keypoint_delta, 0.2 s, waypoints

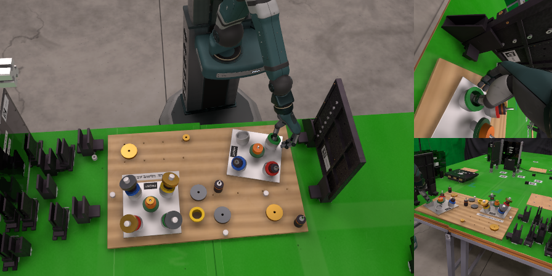R 340 1389 753, -35 90 -28, 87 20 -45, 21, tips 15 28 124, 21 64 125, 4 64 125. Base. Camera 1448, 5 88 48, 100 -6 0

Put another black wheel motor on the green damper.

R500499499494499503502502499t501500500i500501500m500501501 B501500500
